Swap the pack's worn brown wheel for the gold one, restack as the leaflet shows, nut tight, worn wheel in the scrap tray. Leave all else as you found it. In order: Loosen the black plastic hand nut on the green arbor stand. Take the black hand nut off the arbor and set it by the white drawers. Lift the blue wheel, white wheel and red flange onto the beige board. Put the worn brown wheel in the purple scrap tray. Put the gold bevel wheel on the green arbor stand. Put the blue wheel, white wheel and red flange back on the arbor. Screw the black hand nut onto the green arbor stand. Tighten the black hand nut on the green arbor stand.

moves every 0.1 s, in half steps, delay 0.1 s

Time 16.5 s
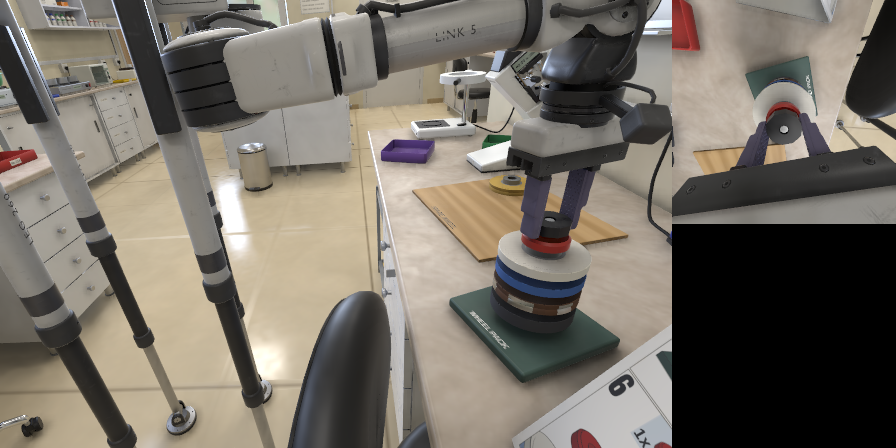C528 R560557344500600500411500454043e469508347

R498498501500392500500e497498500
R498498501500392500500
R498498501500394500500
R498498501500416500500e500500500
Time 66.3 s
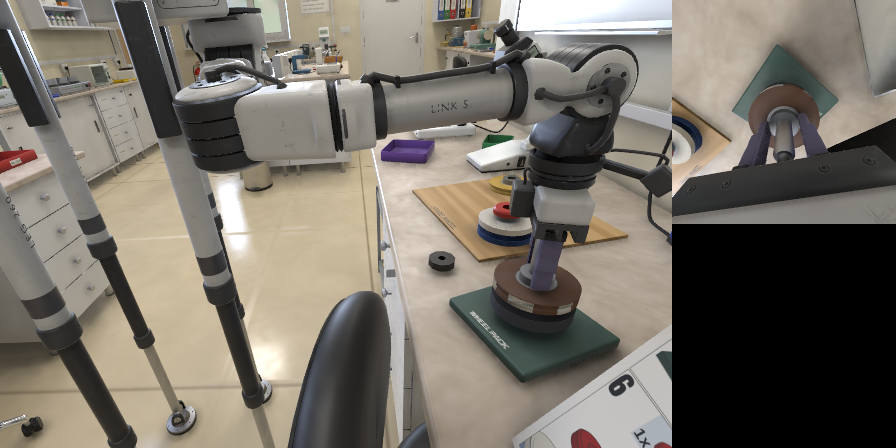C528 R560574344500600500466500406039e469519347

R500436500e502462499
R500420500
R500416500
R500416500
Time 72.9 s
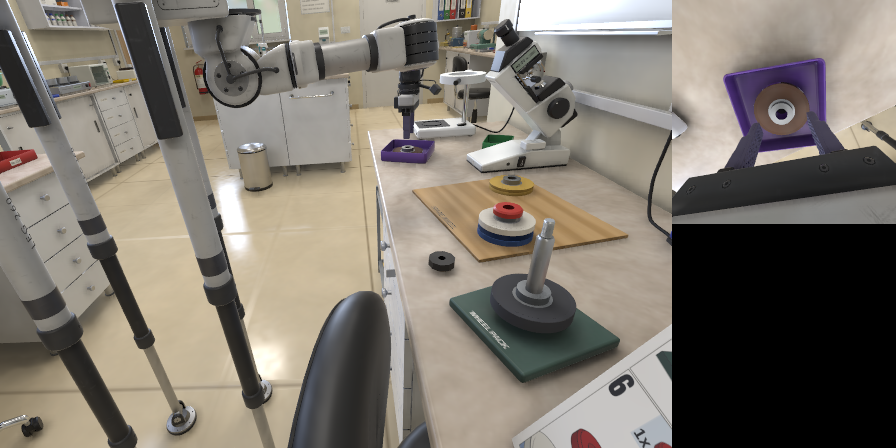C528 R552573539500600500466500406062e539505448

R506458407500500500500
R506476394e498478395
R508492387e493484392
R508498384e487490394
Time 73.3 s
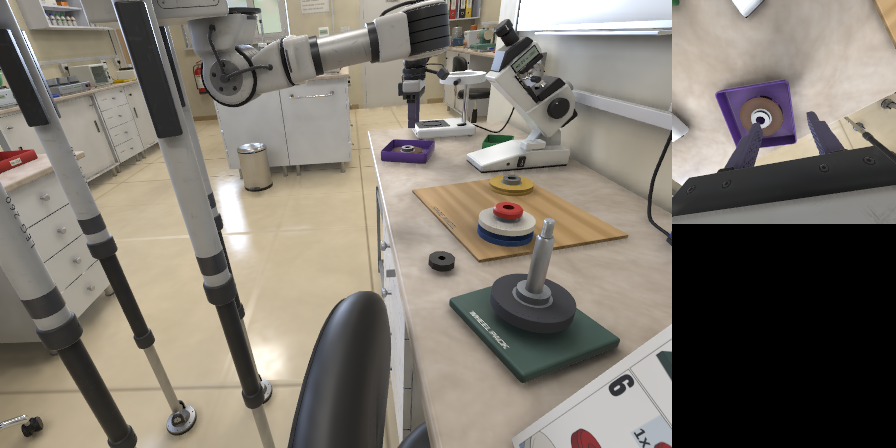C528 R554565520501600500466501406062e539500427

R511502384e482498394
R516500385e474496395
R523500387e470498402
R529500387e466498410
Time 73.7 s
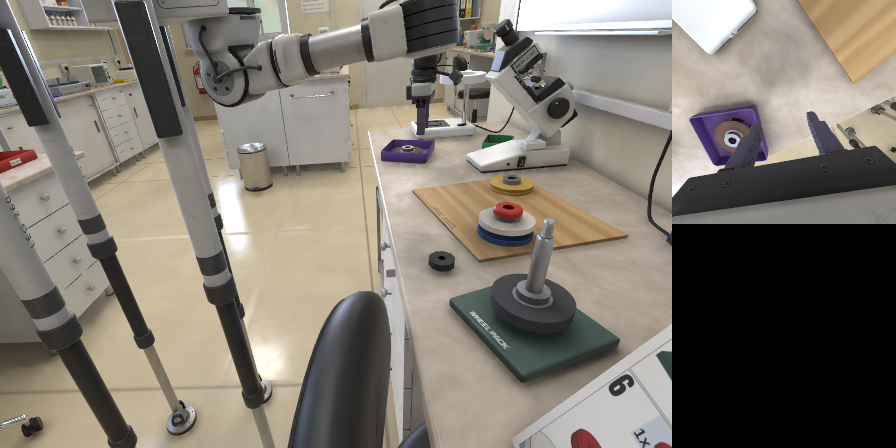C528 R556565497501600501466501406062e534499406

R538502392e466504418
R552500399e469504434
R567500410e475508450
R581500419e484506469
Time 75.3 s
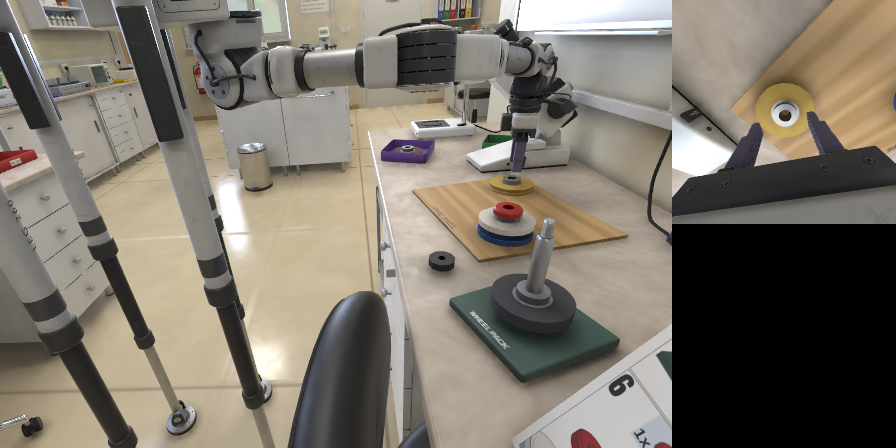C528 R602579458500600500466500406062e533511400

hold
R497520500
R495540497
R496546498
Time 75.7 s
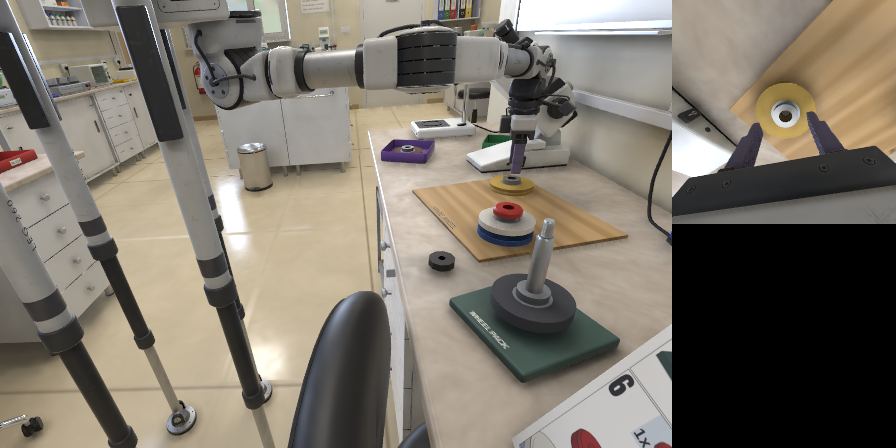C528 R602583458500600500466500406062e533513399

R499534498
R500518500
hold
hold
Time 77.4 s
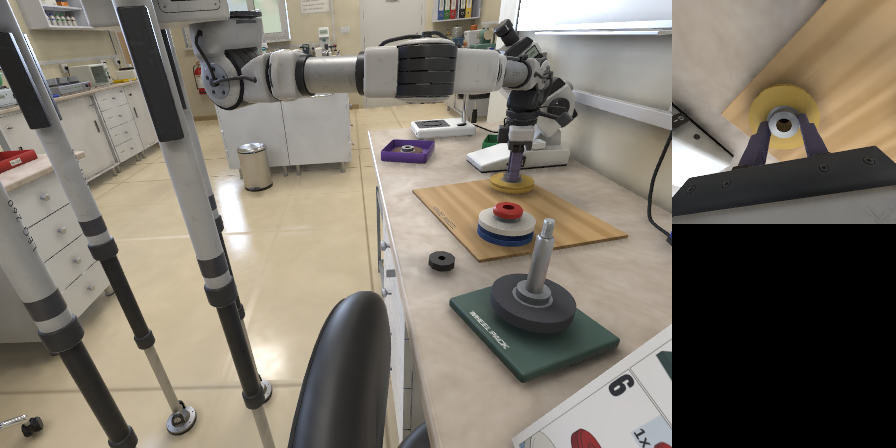C528 R602583458500600500466500406040e533514399

R499426496
R498422491
R494418484
R492418475e487456482
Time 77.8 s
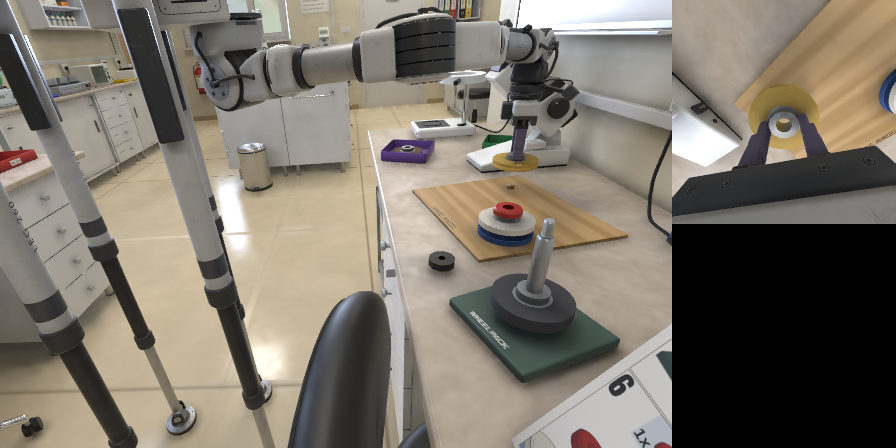C528 R601568456500600500466500406040e531506397

R487418467e479452473
R482422452e474456464
R476430439e468466454
R473440423e460470445
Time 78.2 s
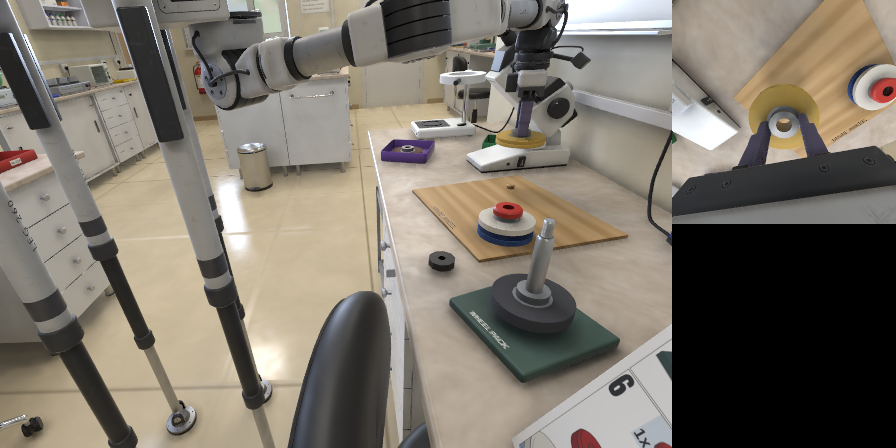C528 R598553447501600500466500406040e526498390

R465456411e452478436
R463470400e445486431
R460480394e439490431
R458488391e436494433
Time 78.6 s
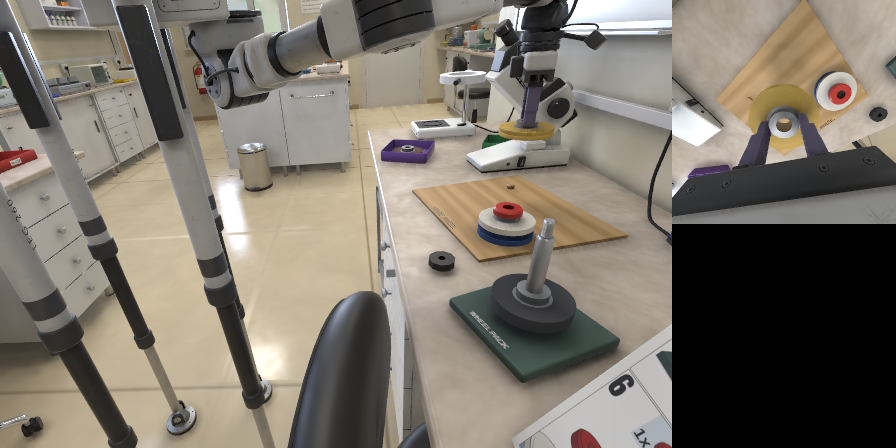C528 R591546427501600500466500406040e515494376

R456490389e429496434
R458490388e429498440
R458490388e430496447
R458490388e432500453
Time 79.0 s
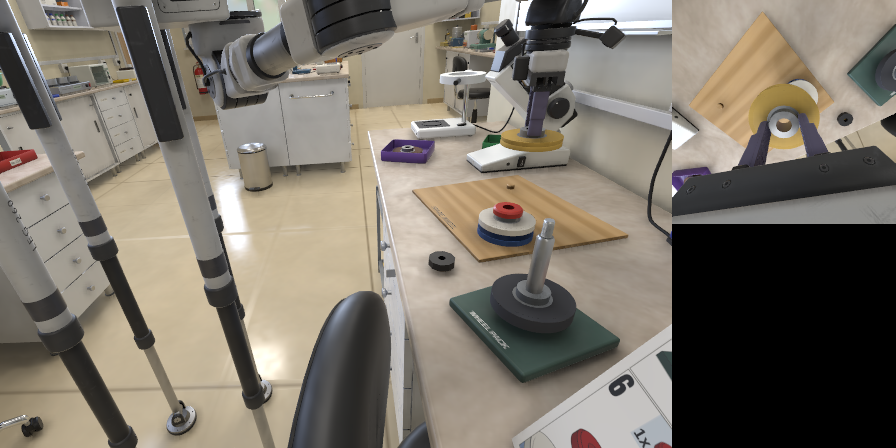C528 R582545404500600500466501406040e501494364

R458490388e431500457
R459490390e432502461
R458490391e437500467
R456492389e437504470
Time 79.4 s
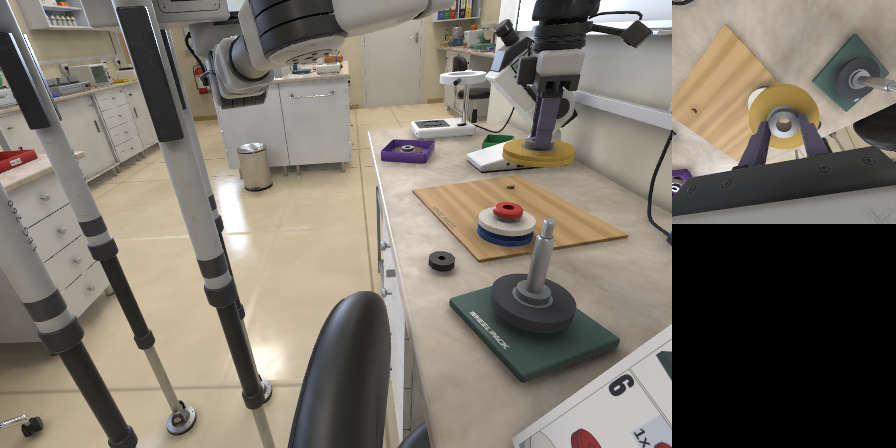C528 R574543382500600500466501406040e487494356

R458492388e441504475
R458490388e445502479
R458490391e447502482
R458494391e453502486
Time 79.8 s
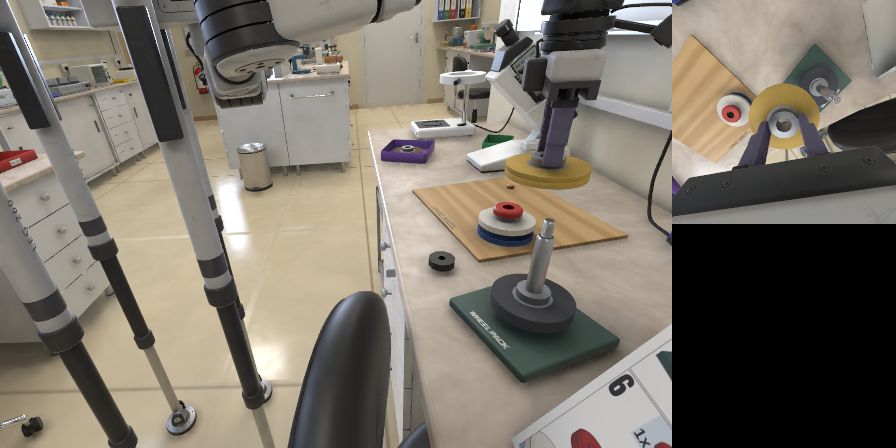C528 R565542359500600501466501406040e475495351

R462506405e465508488
R473522430e474514491
R484526461e486514493
R494514484e495508497
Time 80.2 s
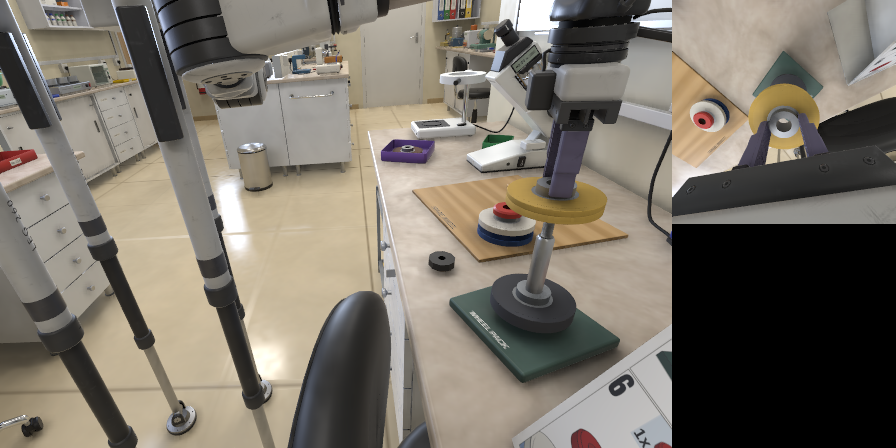C528 R560546344500600501466501406040e470498349

hold
hold
R500498500
R500500500
R500508500
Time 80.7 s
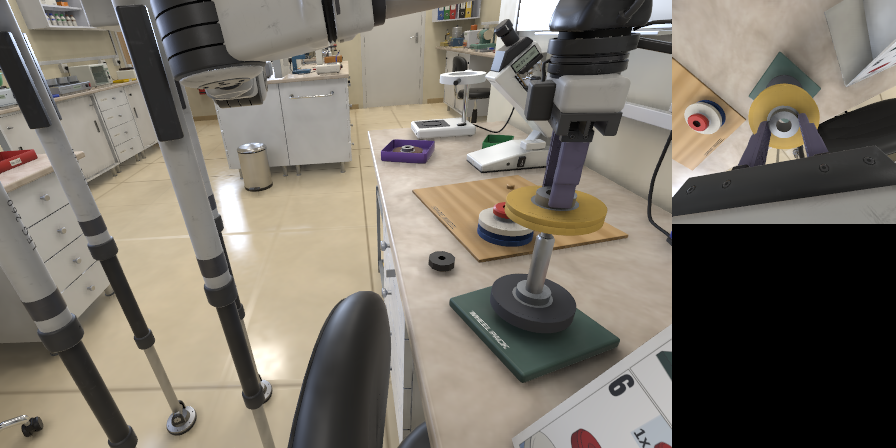C528 R560546344500600500466500406040e469498349

R500518500
R500526500
R498528501
R498528501e499508498
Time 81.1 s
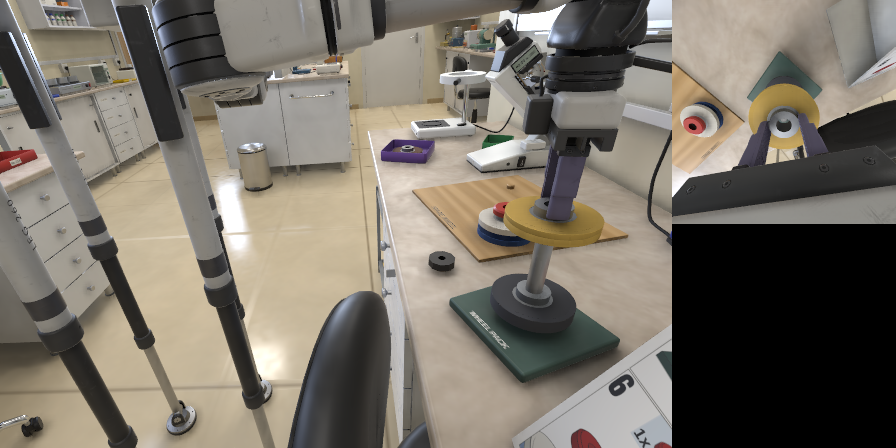C528 R560551344500600500466500406040e469501348

R500528500
R500528500
R500530500
R500536500
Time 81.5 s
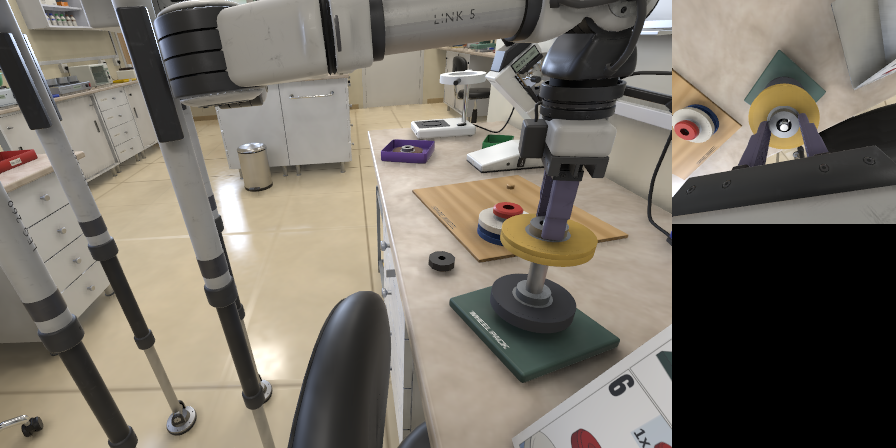C528 R560558344500600500466500406040e469504348

R500542500
R500546500e500522497
R500546500e499516498
R500542500
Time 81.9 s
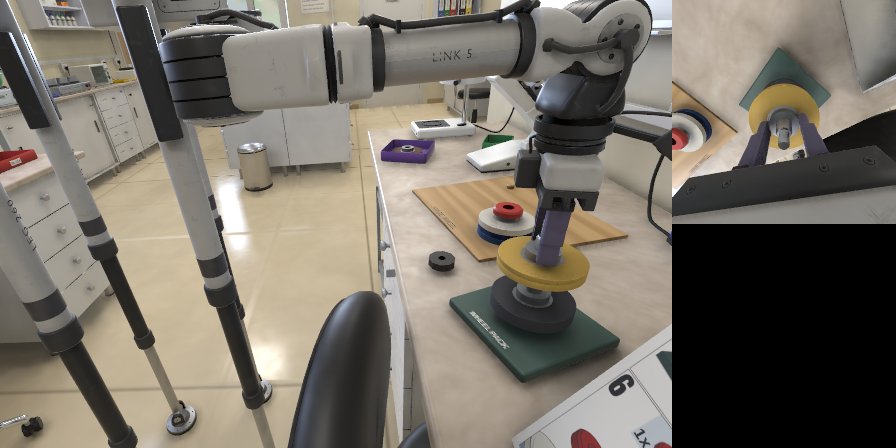C528 R560567344500600500466500406040e469508347

R500536500
R501526502
R500520500
R500512500
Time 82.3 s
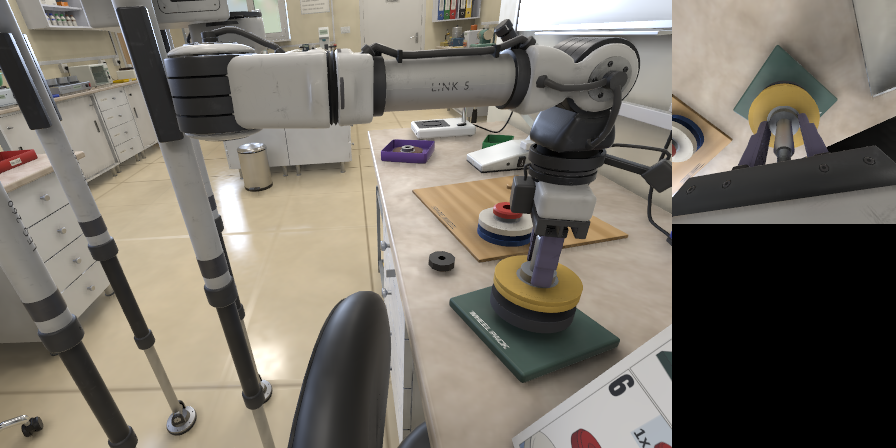C528 R560574344500600500466500406040e469512347

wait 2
R500504500500500500540
R500498500500500500540
R500476500500500500540
R500450500500500500540
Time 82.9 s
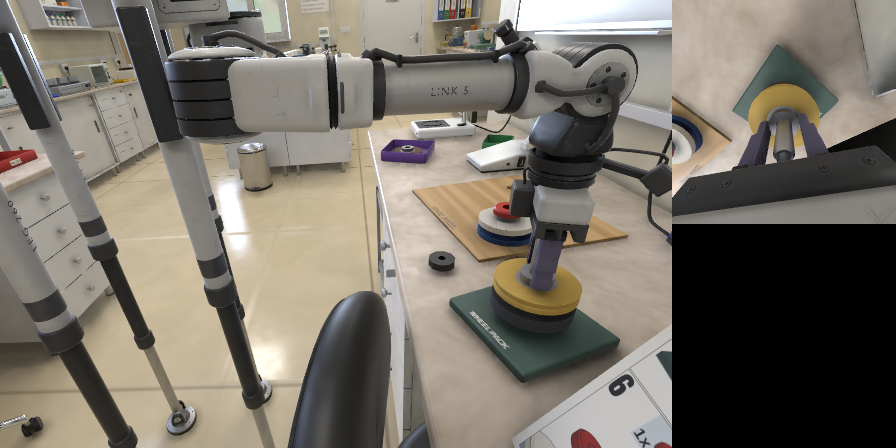C528 R560572344500600500466501406049e469511347

R498426501500500500540e500458503
R498416501500500500540e501452504
R501410504498500501532e505454506
R505416517e509458508
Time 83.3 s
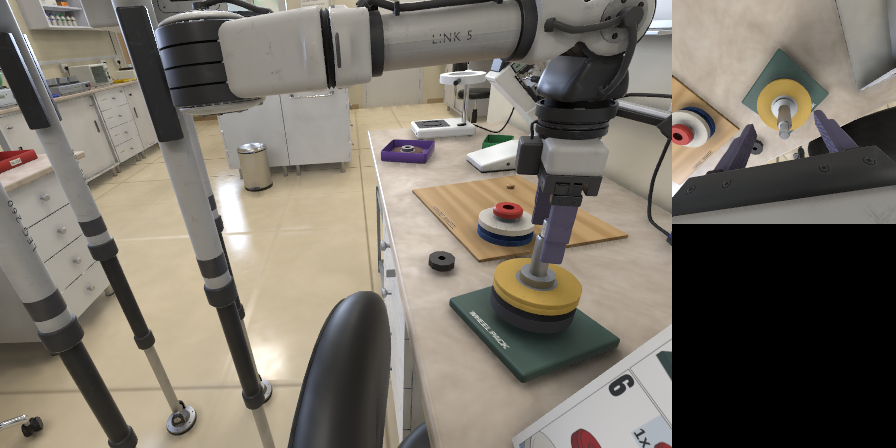C528 R560556344500600500466500406095e469503348

R514440549e516466510
R524466580e525480510
R530486601e533490511
R531496606e537490512
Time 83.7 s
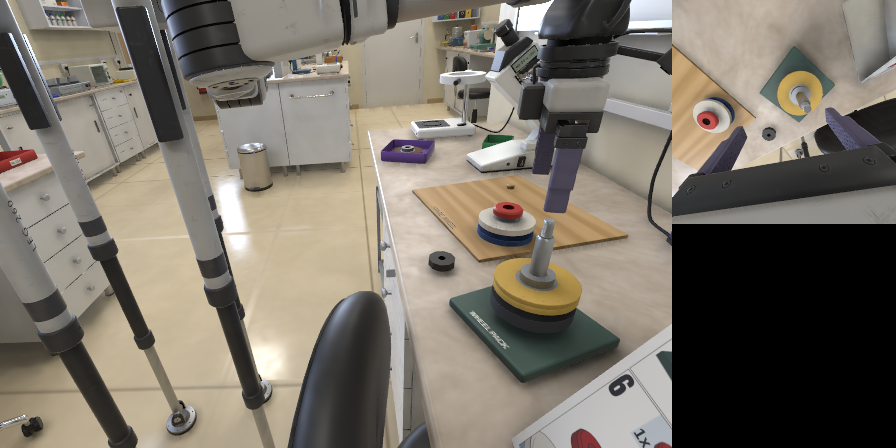C528 R564547358500600500466500406110e474498350

R531502608e543490516
R531502608e547494517
R530506607e548498519
R529514603502500499500e548504519
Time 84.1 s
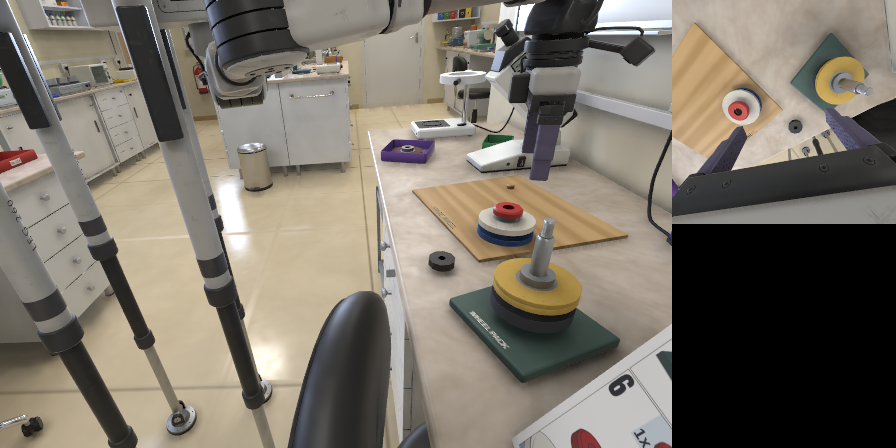C528 R570548380500600499466499406110e483496353

R526530594e550510520
R526542584e548520519
R521558569e540524515
R516570555
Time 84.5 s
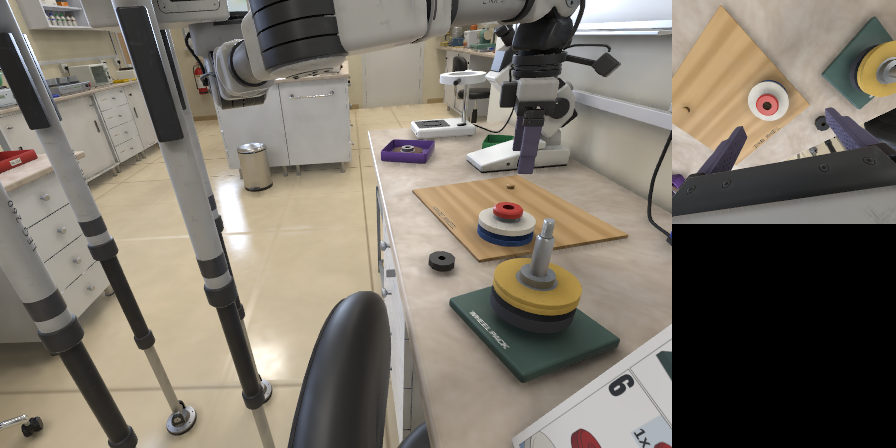C528 R574556397500600500466500406110e493499357

R510576536
R507578526
R505572514e510532502
R501560507
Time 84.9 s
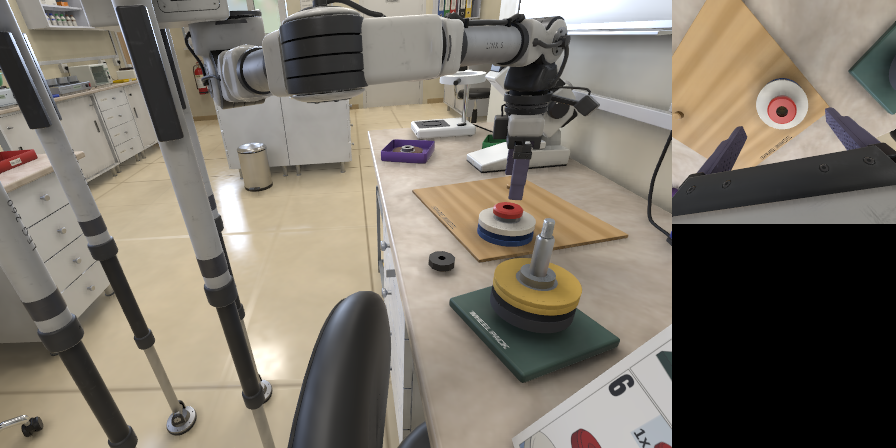C528 R576571403500600500466500406110e497507359

R500536500
R500514500
hold
hold
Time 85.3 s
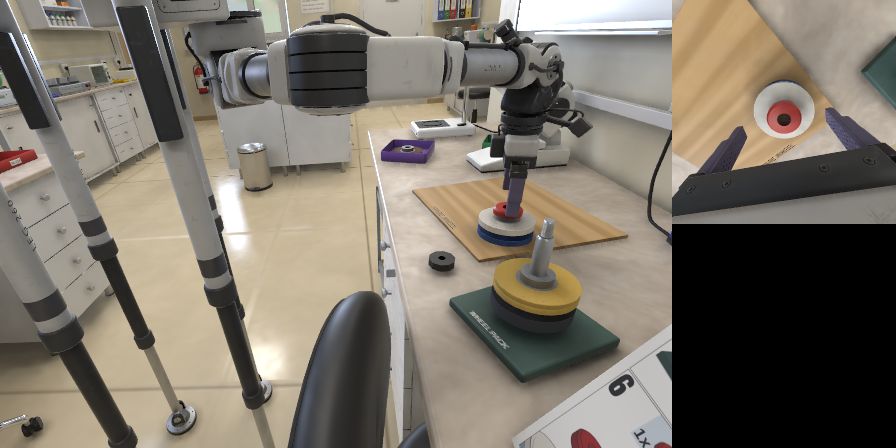C528 R576576403500600500466500406110e497509359

hold
R500524500
R500550500
R500568500
R500566500e505528503
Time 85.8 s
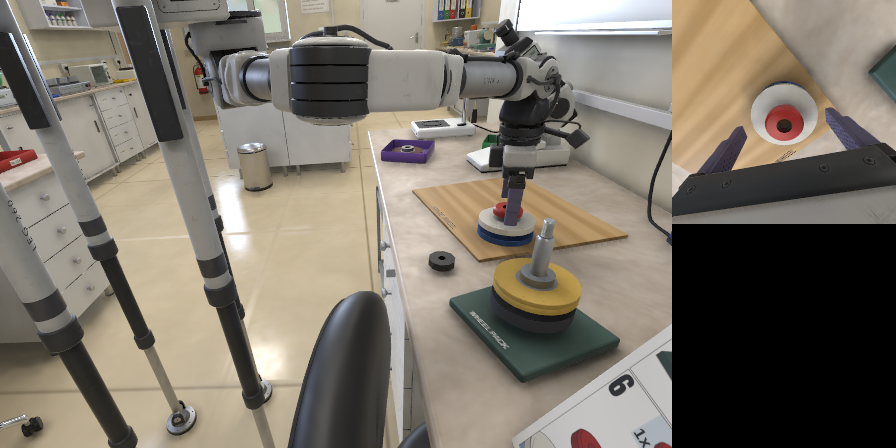C528 R576584403500600500466500406110e498514359

R500554500
R499538498
R500522500
R500508500
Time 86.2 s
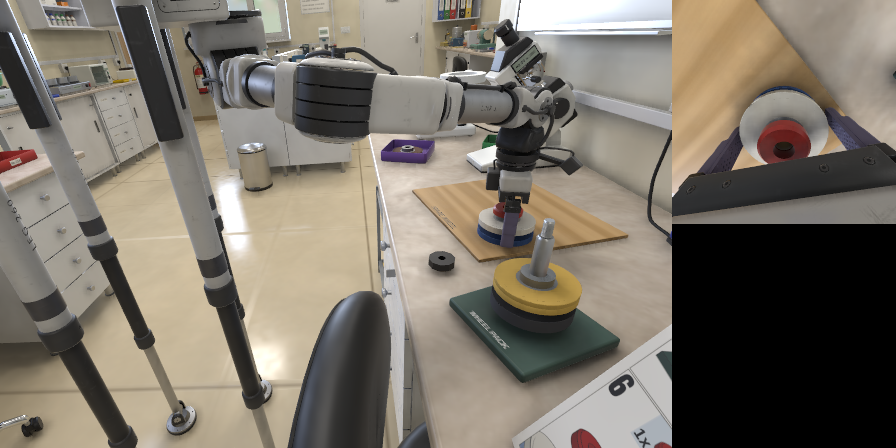C528 R576593403500600500466500406110e498518359

hold
hold
R500498500500500500460
R500500500500500500460
R500500500500500500460
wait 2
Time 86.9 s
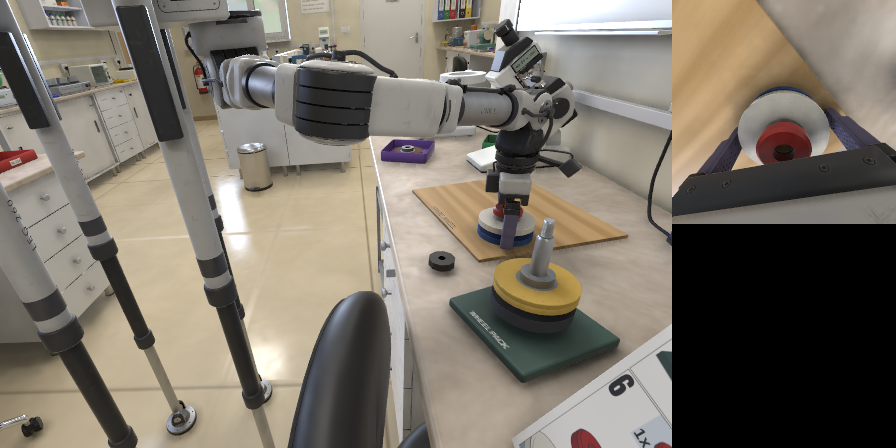C528 R576593403500600500466500406103e498518359

R500500500500500500460
R500500500500500500490
R500500500500500500490
R500490500500500500490
R500470500
R500446500
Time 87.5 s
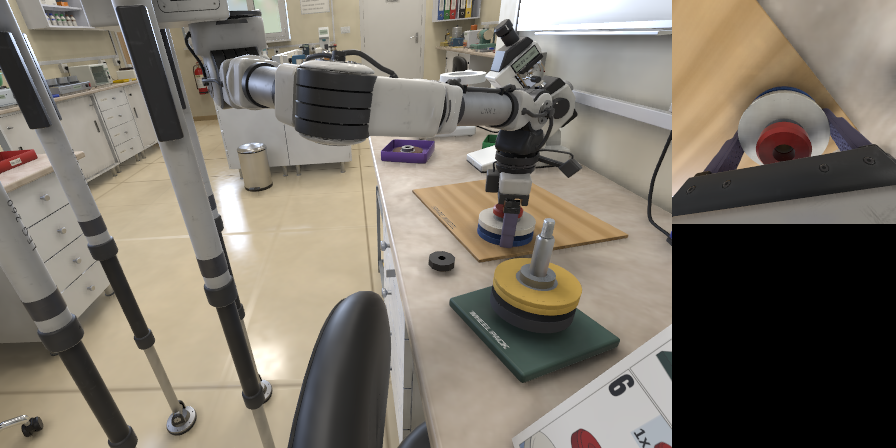C528 R576592403500600500466500406099e498517359

R499430498
R499422496e496458498
R498418491e493452498
R497418487e489456496
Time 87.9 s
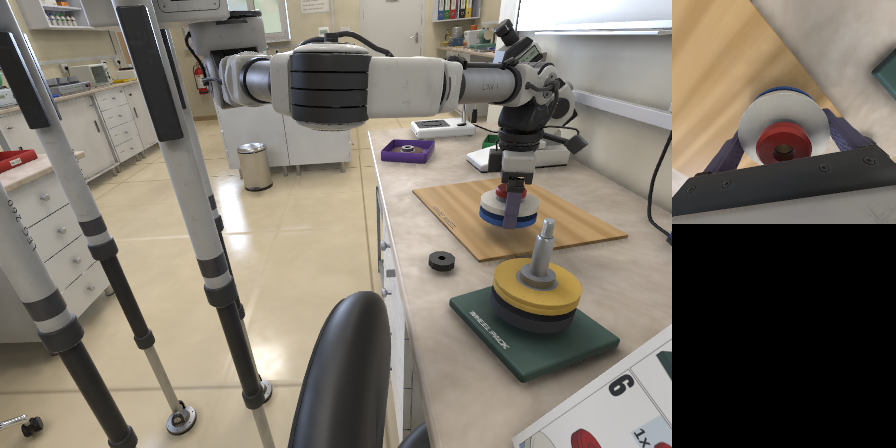C528 R576579403500600500466500406099e497509358

R494418484e485462495
R494418478e482460495
R491418471e479460494
R489420460e475462493
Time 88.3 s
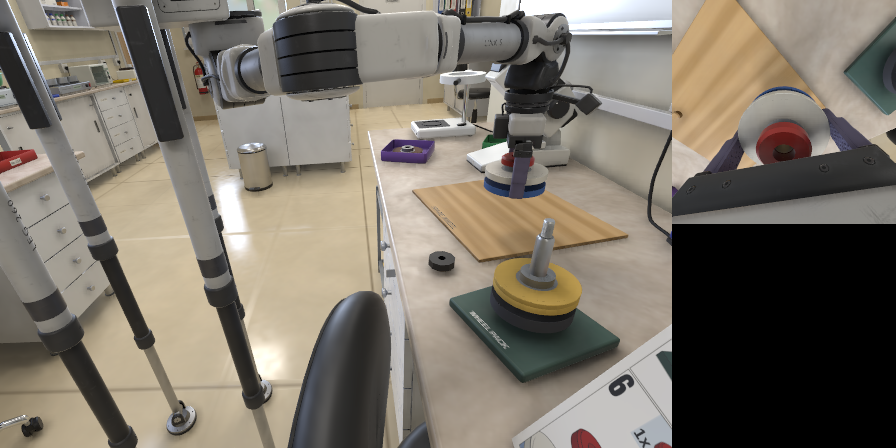C528 R575563399500600500466500406099e493502357

R485424447e467466489
R480434432e463470488
R477446419e457480484
R475464408e453488483
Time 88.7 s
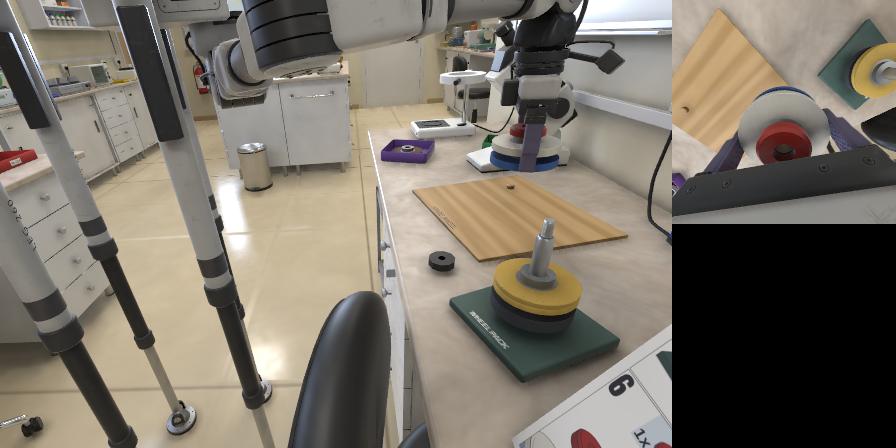C528 R572549387500600500466500406099e486496354

R471480397e449496481
R469490392e450500483
R468494390e454504484
R469496392e460504487
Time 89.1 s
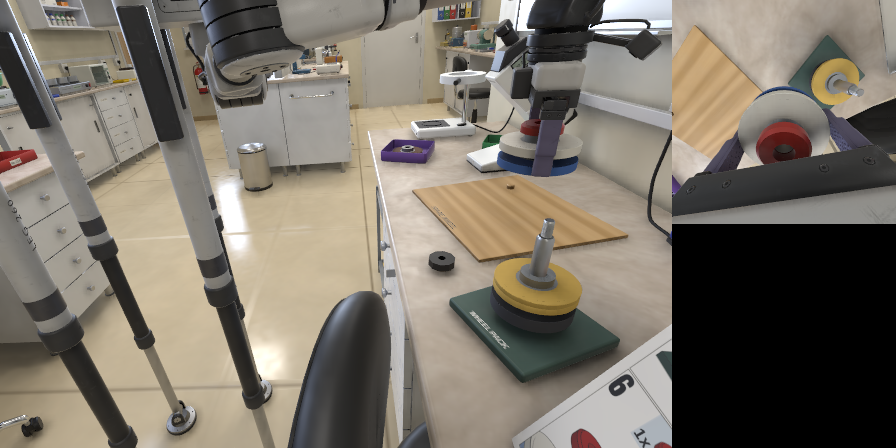C528 R566546367500600500466501406099e476496351

R469500394e465510488
R473510409e475514490
R480526435e482516492
R490526464e490514495
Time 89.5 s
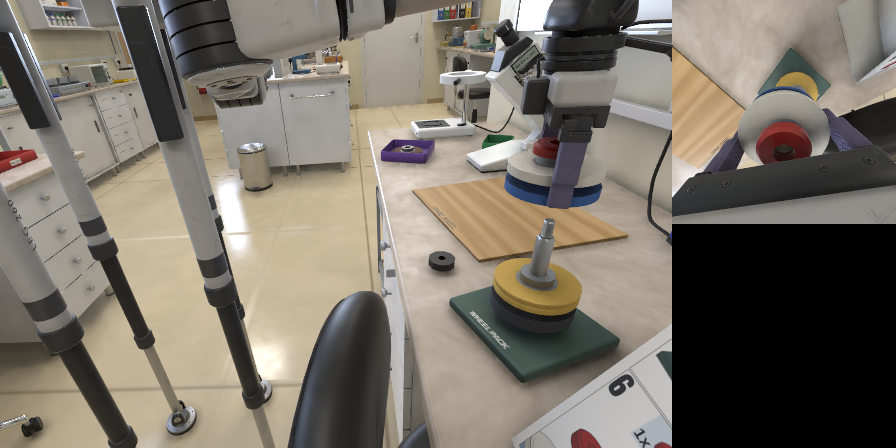C528 R561547347500600501466501406099e470499349

R497514487e496506498
Re500500500
hold
hold
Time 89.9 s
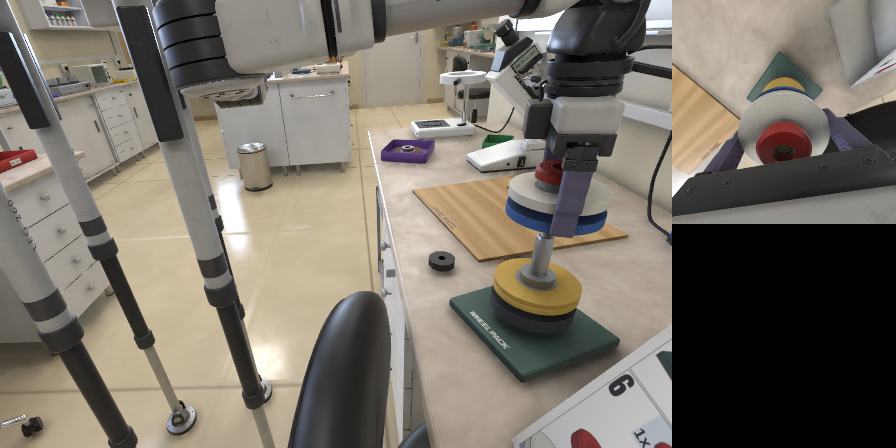C528 R560551344500600500466500406099e469500348

R498508501
R498520501
R498528501
R500528500
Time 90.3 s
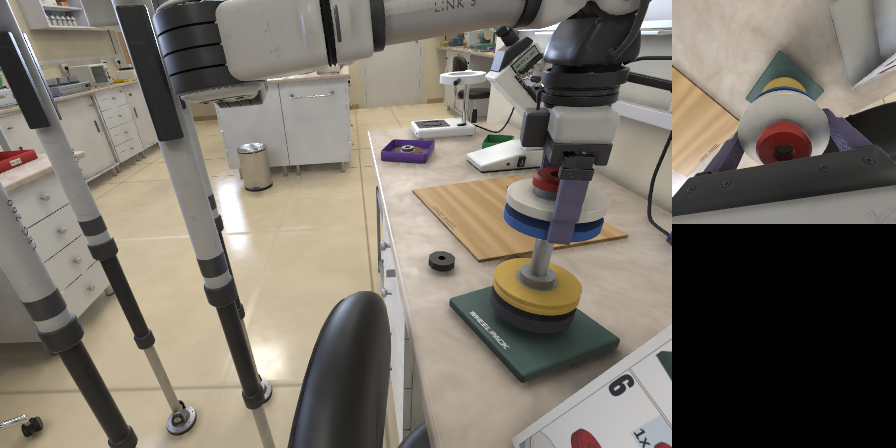C528 R560555344500600500466500406099e469503348

R500528500e499510498
R499530498e502510499
R499532498e499512498
R500538500e500522497
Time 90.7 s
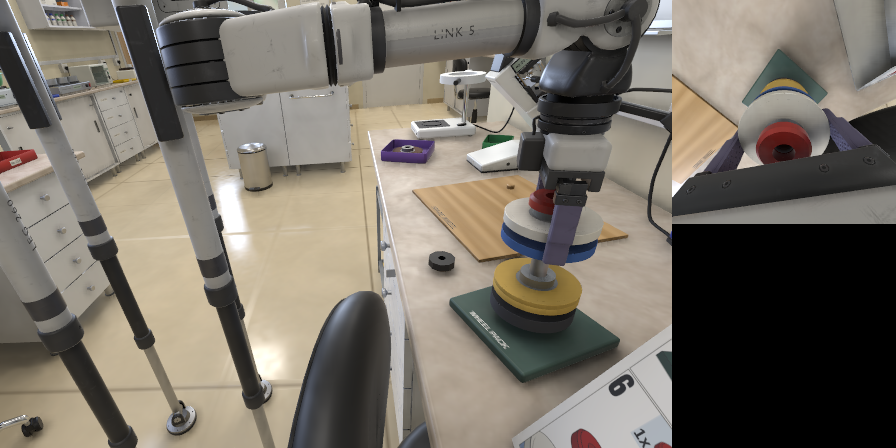C528 R560562344500600500466500406099e469505347

R500540500e499518498
R500540500
R500532500
R501520502
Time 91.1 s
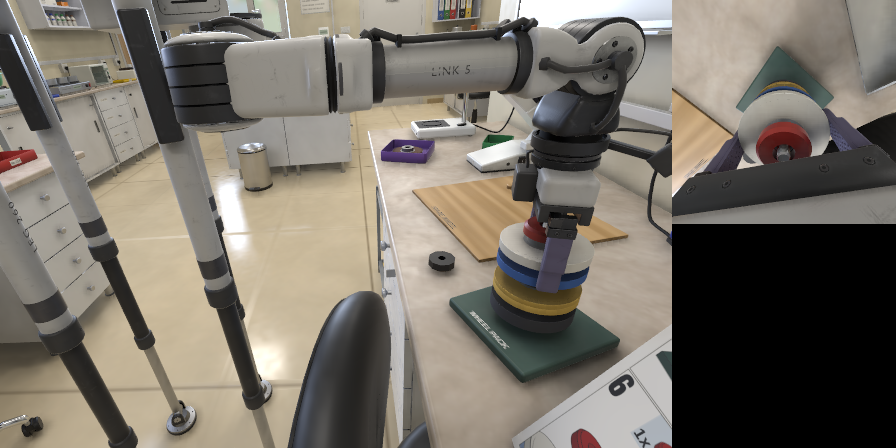C528 R560570344500600500466500406099e469510347

R500510500
hold
hold
R500500500500500500511
R500496500
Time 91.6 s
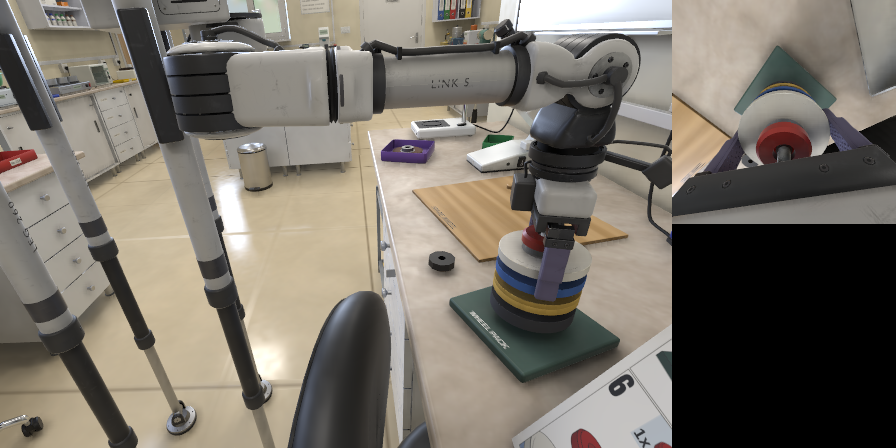C528 R560572344500600500466500406099e469511347

R500474500
R500448500
R498426501e500460503
R497418503e501454504
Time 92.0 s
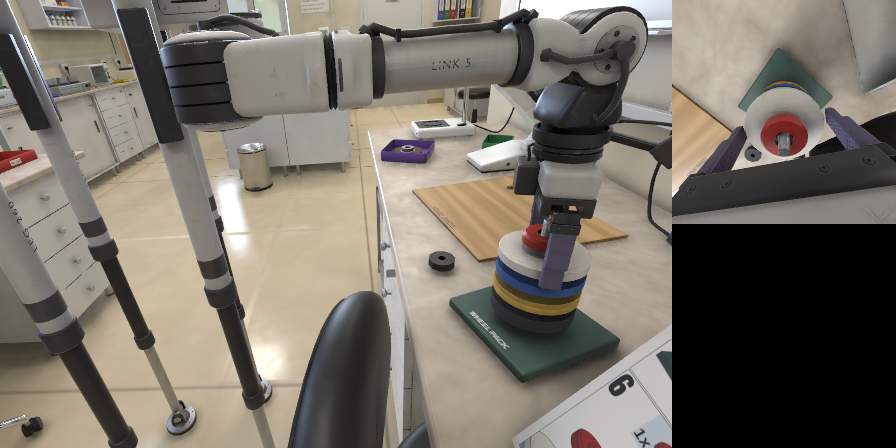C528 R560563344500600500466500406110e469507347

R494414511e497450505
R486424526
R471448555
R459478581e465486496
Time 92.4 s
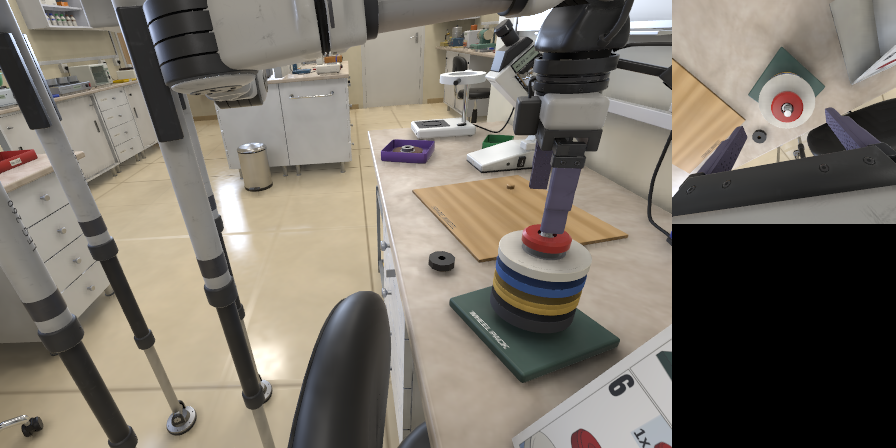C528 R557548349501600500466500406110e466498348

R453502592e462490496
R453514595e465496496
R454532588e472510495
R459548578e476518494
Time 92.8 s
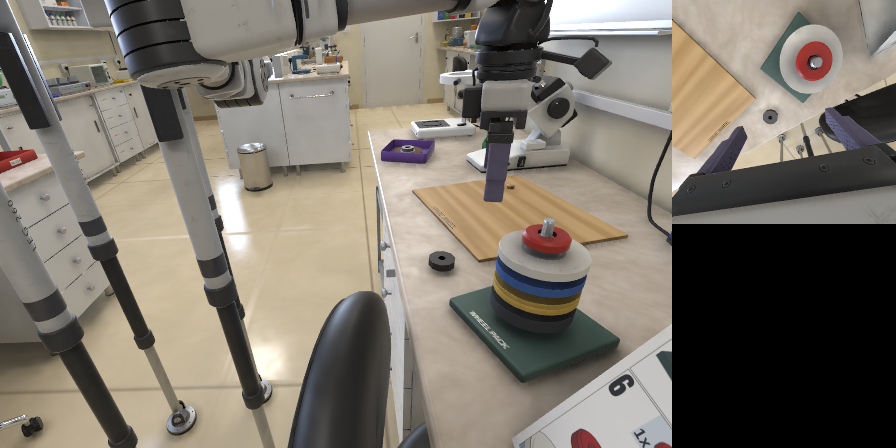C528 R547550368501600499466500406110e458498347

R467564563e488526495
R474572552e493530495
R480580538e499536496
R485582529e502540496
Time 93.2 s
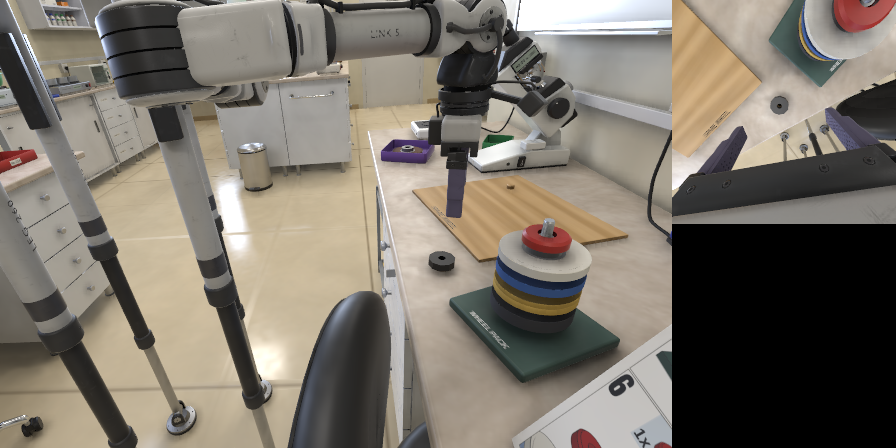C528 R541564378500600500466500406110e456503346

R490582519e502544496
R493578514e503542497
R497572508e504534499
R498560504
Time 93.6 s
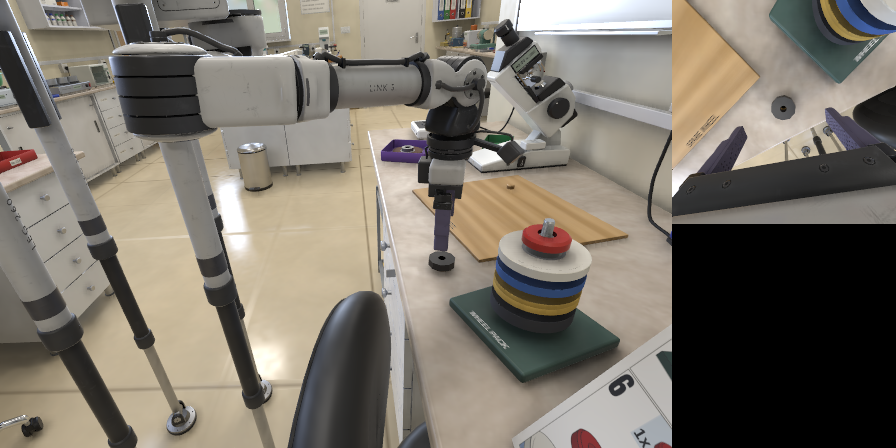C528 R540580382500600500466500406110e457512345

R500536500
hold
hold
hold
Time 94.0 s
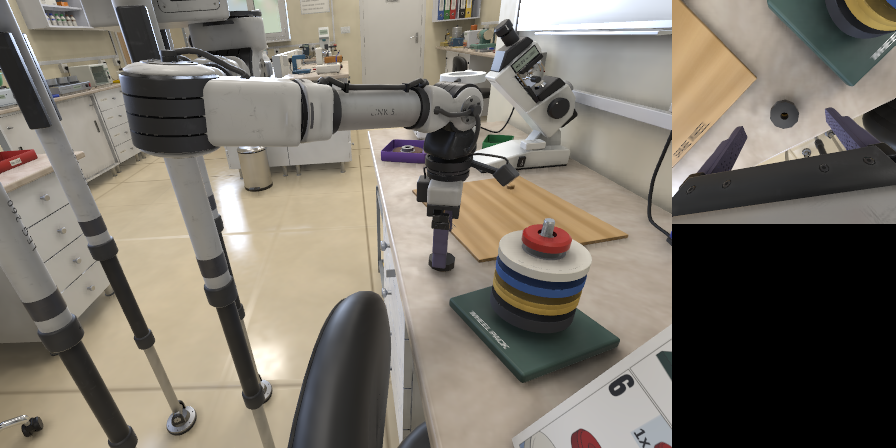C528 R540585382500600500466500406110e457514345

R499522498500500500460
R499544498500500500460
R500550500500500500460
R502538499
